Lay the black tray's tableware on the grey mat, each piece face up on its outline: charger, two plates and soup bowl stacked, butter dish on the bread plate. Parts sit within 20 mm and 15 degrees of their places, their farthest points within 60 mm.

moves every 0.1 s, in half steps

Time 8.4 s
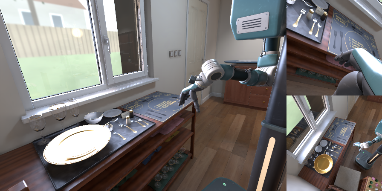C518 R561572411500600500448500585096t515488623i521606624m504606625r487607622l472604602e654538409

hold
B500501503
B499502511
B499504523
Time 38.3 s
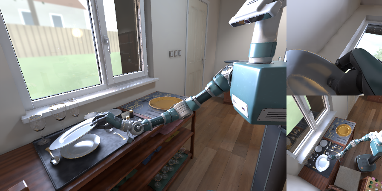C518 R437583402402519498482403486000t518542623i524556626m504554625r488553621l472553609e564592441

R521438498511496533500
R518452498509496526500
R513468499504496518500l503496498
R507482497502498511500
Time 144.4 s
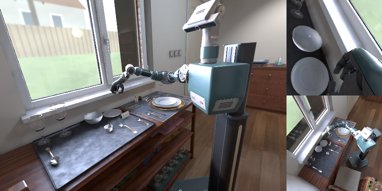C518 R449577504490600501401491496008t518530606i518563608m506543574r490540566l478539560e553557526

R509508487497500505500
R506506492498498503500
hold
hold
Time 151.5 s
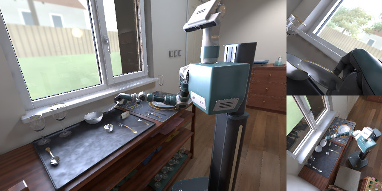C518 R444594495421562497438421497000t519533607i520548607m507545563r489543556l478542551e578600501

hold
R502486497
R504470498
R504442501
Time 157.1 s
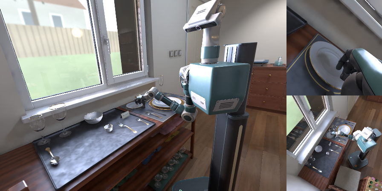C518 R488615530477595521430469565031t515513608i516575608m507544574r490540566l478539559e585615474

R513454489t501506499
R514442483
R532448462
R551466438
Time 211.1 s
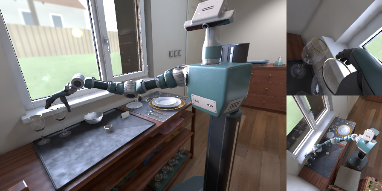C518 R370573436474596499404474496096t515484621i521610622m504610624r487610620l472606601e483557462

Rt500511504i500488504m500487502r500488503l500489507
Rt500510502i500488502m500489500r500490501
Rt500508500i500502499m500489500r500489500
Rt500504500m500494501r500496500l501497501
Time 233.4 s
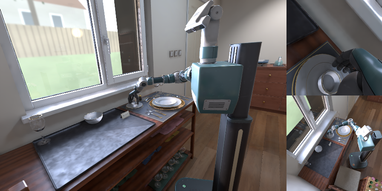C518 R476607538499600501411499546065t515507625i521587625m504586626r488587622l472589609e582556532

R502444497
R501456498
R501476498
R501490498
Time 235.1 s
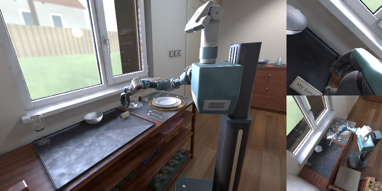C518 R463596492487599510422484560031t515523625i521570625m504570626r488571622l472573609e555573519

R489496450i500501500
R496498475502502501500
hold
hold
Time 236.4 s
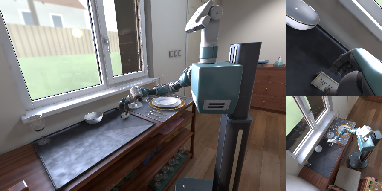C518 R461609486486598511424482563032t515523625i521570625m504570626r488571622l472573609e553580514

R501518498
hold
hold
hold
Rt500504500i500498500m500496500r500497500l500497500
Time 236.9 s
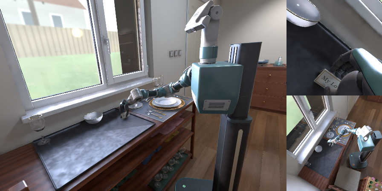C518 R461612486486598511424482563032t515523625i521570625m504570626r488571622l472573609e554580514

R501500498t500506500i500495500m500494500r500495500l500495500
Rt500506500r500495500l500495500
Rt500506500i500495500m500494500r500495500l500495500
Rt500505500i500495500m500494500r500495500l500495500
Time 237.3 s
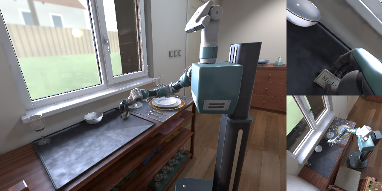C518 R461612486486598511424482563021t515529625i521566625m504565626r488566622l472568609e554581514

Rt500505500i500495500m500494500r500495500l500495500
Rt500505499i500495500m500494499r500495500l500495500
Rt500506499i500495500m500494499r500495500l500495500
Rt500501499i500495500m500499499r500495500l500495500
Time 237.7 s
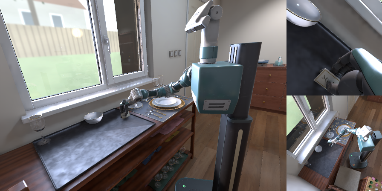C518 R461612486486598511424482563011t515534625i521560626m504558626r488559622l472561609e554581514

Rt500504499i500499499m500499499r500494500l500494500
R502498497t500507498i500498499m500498499
R501494498i500499499
R501488498i500497499
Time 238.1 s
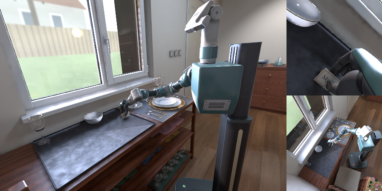C518 R461612486486598511424482563010t516534625i521560625m504558625r488554622l472555609e554580514

R501474498
R502460497e490482507
R501444498
R501440498
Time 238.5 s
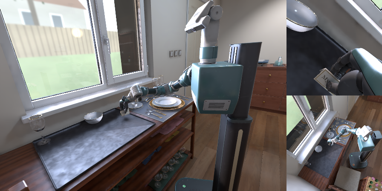C518 R461605486486598511424482563009t516534625i521560625m504557626r488554622l472555609e552578515

R501448498
R502464497
R501480498
hold
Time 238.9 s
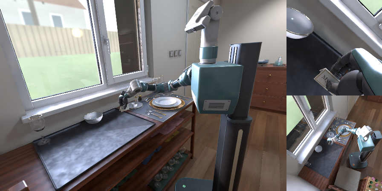C518 R461597486486598511424482563009t516534625i521560625m504557626r488554622l472555609e550575515

hold
hold
R515500506502500501500
R532498518503500502500
R558498539505500503500
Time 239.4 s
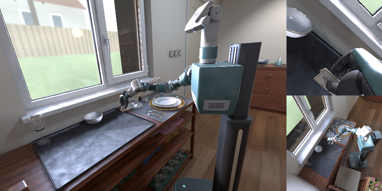C518 R463597487486598512424482563009t516534625i521560625m504557626r488554622l472555609e553575517

R581496555504498505500
R600498574505496506500e632440567
R606498586505496506500e648402569
R602498595505498506500
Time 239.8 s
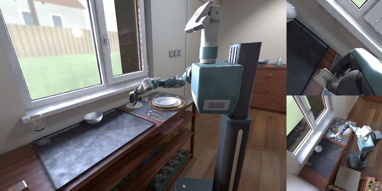C518 R481597502481597515424476560009t516534625i521560625m504557626r488554622l472555609e577564529

R593496601504498508500
R581496610507496507500
R572496620507496507500
R559496628505496506500
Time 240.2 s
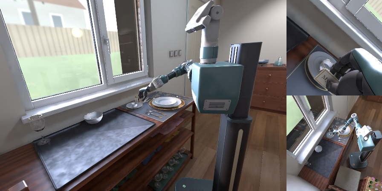C518 R498596524475595519424469557009t516534625i521560625m504557626r488554622l472555609e600531533

R548496633505496506500
R537496634505496506500
R528496636504498508500
R520496637504498508500
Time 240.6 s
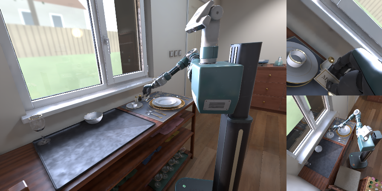C518 R505595551470593521424464554009t516534625i521560625m504557626r488554622l472555609e608514529

R514498638505498506500
R508502633505498506500t499506498r500498499
R503510627505498506500
R498526606504498505500
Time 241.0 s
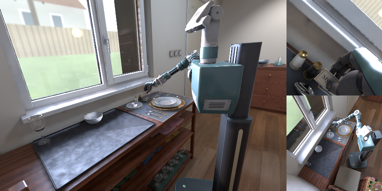C518 R507596579466591523425459552009t516534624i521560625m504557625r488554622l472555609e608520530

R495542583
R492552549503500502500
R490554525
R491544506
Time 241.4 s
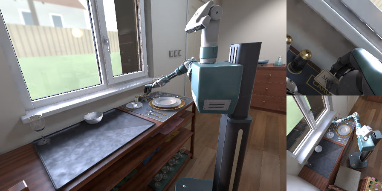C518 R506606591464590524425457551009t516534624i521560625m504557625r488553622l472555609e604532533

R494532501
R500518497
R499510494
hold
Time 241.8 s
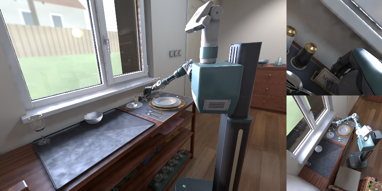C518 R505611592464590525426456551009t515534624i521560625m504557626r487554622l472555609e602536533

hold
R501502496
hold
R501502496
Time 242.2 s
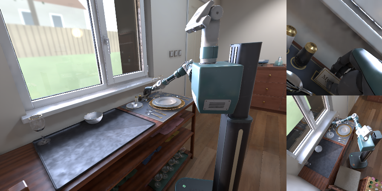C518 R505611592464590525426456551009t515535624i521560625m504558626r487554622l472555609e601536533

hold
hold
Rt499502500i500498500m500499500r500499499
Rt500499500i500499500m500499500r500499500
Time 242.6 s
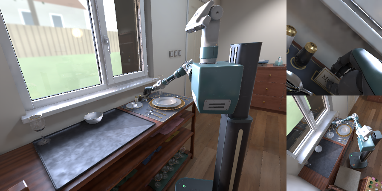C518 R505611592464590525426456551010t515535624i521560626m504558626r487555622l472555609e601536533

Ri500501500m500501500r500501500l500501500
Rt500498500i500501500m500502500r500501500l500502500
Rt500497500i500502500m500502500r500502500l500503500
Rt500497500i500503500m500503500r500502500l500504500
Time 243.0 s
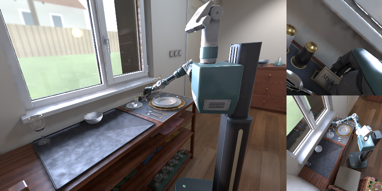C518 R505612592464590525426456551014t515533624i521563626m504561626r487557622l472557609e601536533

Rt500493500i500507499m500509499r500508499l500511500
Ri500508499m500510499r500508499l500510500
Ri500504499m500506499r501511499l500509500
Ri499500500m500501500r500506500l501505500
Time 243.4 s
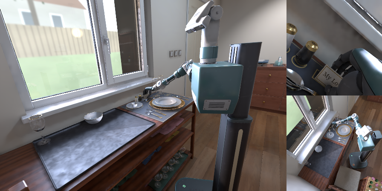C518 R505612592464590525426457551029t515526624i521570625m504570625r487566621l472568609e601536533

R500484497i500498500m500498500r500503500
R500468497
R505446493
R509424487
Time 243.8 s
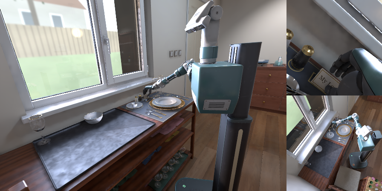C518 R506607592464590525426457551027t515526624i521568625m504568625r487569621l473570609e603533533

R510404485501498498500
R509388484501496496500
R503382478500492493500r500499500
R497386466502484487500
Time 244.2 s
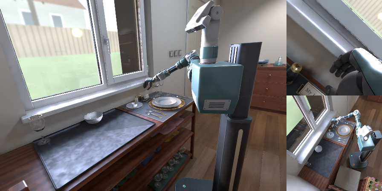C518 R508587589466591524423459549027t515526624i521568625m504568625r487569621l473570609e606514529

R493396455507476480500
R492410450507474476500
R492426453508476479500
R496452465506482485500
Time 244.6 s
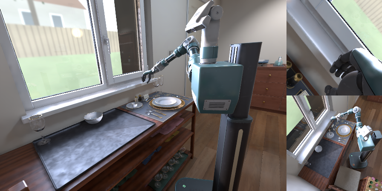C518 R506569580476594524411469533027t515526624i521568625m504568625r487568621l473570609e598490520

R500478486
hold
hold
hold
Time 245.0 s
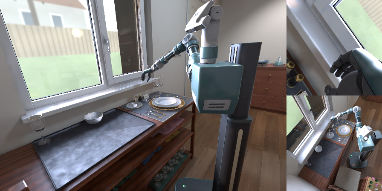C518 R506566578478594525409471529027t515526624i521568625m504568625r487568621l473570609e597487519

hold
hold
R502498497 B500500505
B500500517
B499500533
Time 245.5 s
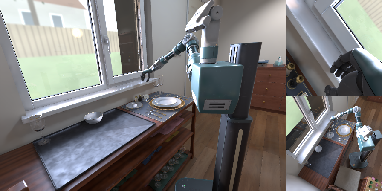C518 R503566577477594524409471528027t515526624i521568625m504568625r487568621l473570609e595487519

B499500548
B499500561
B499499570
B498499576
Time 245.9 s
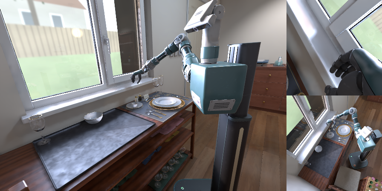C518 R478566560474594520405471513027t515526624i521568625m504568625r487568621l473570609e578487517

B498499579
B499500578
R502496497500500500500 B499500574
B499500565
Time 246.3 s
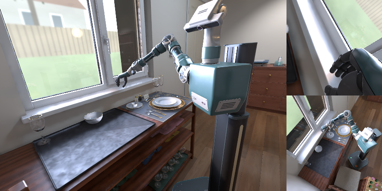C518 R448566532470594514405471493027t515526624i521568625m504568625r487568621l473570609e555487511

B499500555
B499500541
B499500526
B500499512
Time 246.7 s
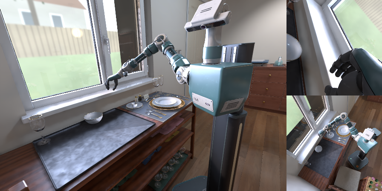C518 R434566512469594511406471481027t515526624i521568625m504568625r487568621l473570609e542487505

B502498510
B504497521
B507495538
B511493554
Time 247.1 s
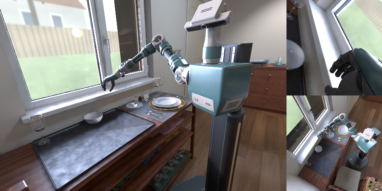C518 R427566504468594509407471476027t515526624i521568625m504568625r487568621l473570609e535487503

B514491565
B515490573
B515489577
B516489579
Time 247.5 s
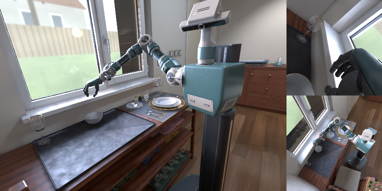C518 R404566471467594502414471458027t515526624i521568625m504568625r487568621l473570609e511487491

B516490577
B515491571
B512492562
B510493550
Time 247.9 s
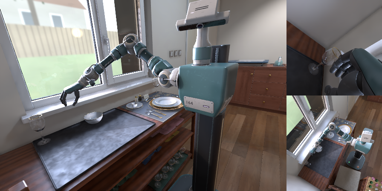C518 R388566433468595496424471442027t515526624i521568625m504568625r487568621l473570609e489487474

B507495536
B504497521
hold
hold
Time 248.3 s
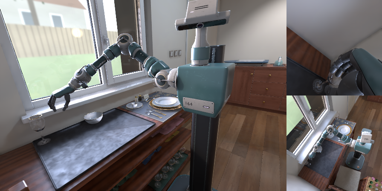C518 R384566418468594494429471436027t515526624i521568625m504568625r487568621l473570609e482487467

hold
hold
hold
hold
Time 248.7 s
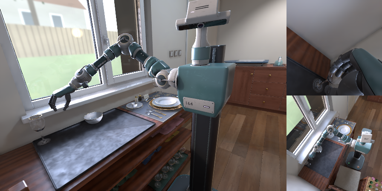C518 R384566419468594494428471436027t515526624i521568625m504568625r487568621l473570609e482487467

hold
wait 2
R498494499500500503500
R488488499499500509500
R478480499498502513500
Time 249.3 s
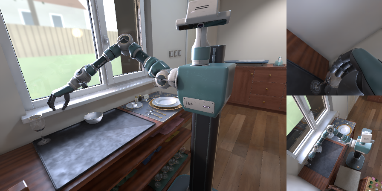C518 R382565419465593493429468437027t515526624i521568625m504568625r487568621l473570609e482487468

R470472501498504520500
R462464502497506525500
R454456506497508528500
R449452513499512529500e490544525
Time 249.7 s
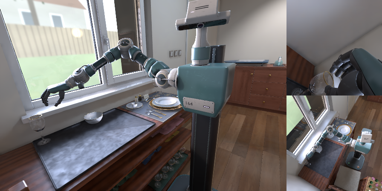C518 R373557420449586494433456440027t515526624i521568625m504568625r487568621l473570609e481493472

R446450520502516528500e489552529
R450454528503520527500e488560531
R452458537505522523500e486566530
R458466539508524516500e484570523
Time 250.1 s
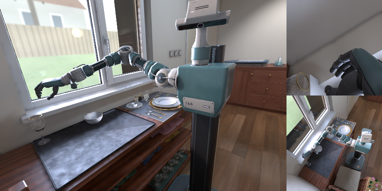C518 R362548426436576504433446449027t515526624i521568625m504568625r487568621l473570609e479503477

R464476540510524507500e482576519
R475490539513522499500e479576512
R484504533511518491500e481572506
R495514521512512484500e475572497
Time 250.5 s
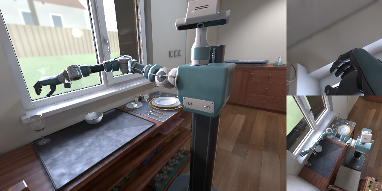C518 R357547433438577517426450455027t515526624i521568625m504568625r487568621l473570609e476516480

R503522510511504478500e476572493
R511526495510496473500e478564487
R517530483509486470500e474564481
R524530470508478471500
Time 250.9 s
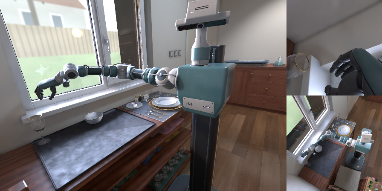C518 R359554433455587521419470449027t515526624i521568625m504568625r487568621l473570609e471529478

R526524460504472473500
R530518458503470475500
R530512455502468480500
R530508455500468486500
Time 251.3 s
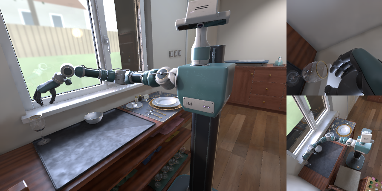C518 R365558424465593514428483432027t515526624i521568625m504568625r487568621l473570609e467538473

R526504460498470489500
R522500469499474492500
R517498476499480494500
R512498487500488497500
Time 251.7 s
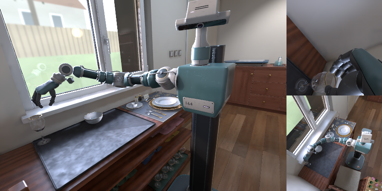C518 R368558417468595508440486421027t515526624i521568625m504568625r487568621l473570609e465542470

R507498493
hold
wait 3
R504498501
R505498503
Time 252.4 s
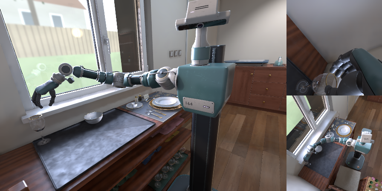C518 R369558417469595507441486421027t515526624i521568625m504568625r487568621l473570609e465542469

hold
hold
hold
R496502499503498500500t500498500i500502500m500502500r500503500l500503500
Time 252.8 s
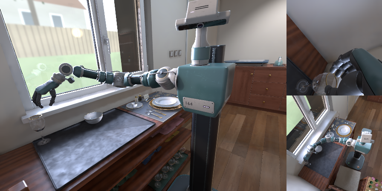C518 R369558417468595508441486421027t515526624i521568625m504568625r487568621l473570609e465542470

R485506497506494502500t500492500i500507500m500508500r500508500l500508500
R467512494510490503500t500487500i500513500m500513500r500513500l500510500
R456518493517486504500t500483500i500516500m500517500r500515501l500516500
R448520490519484504500t500482500i500518500m500518500r500517500l500517498
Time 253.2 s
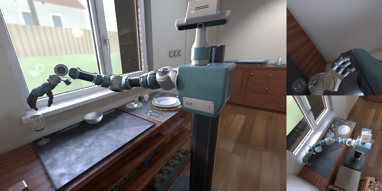C518 R362561417467594512446491417051t515514624i521580625m504580625r487580622l473582610e460547460

R450520491520484507500t500481500i500517500m500518500r500517500l500516496
R463512493515488506500t500484500i499512501m500515500r500515499l500512495
R477508498511492505500i499508501r500511500
Ri500505500
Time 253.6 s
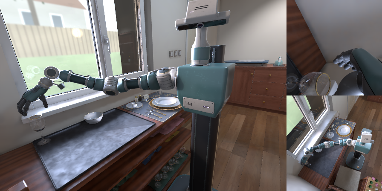C518 R353564415463591518454499411092t515493624i521599626m503600625r487600621l472600605e455546447

R500500500r500502500
hold
hold
hold
R500518503
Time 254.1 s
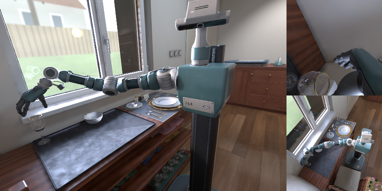C518 R353564415462591519454499411094t515492624i521601626m503601625r487602622l472601604e455546447

R497540505
R493562507
R493568507
R493564507
